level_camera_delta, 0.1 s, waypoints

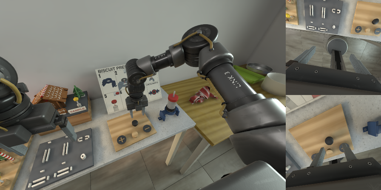R -31 485 404, 1 100 0, 96 -1 29, 56. L -257 287 138, 0 100 0, 95 0 32, 110. Base. Camera 1440, 0 64 77, 100 0 0

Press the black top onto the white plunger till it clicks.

R483529495500498501500 L501500501 B500500500
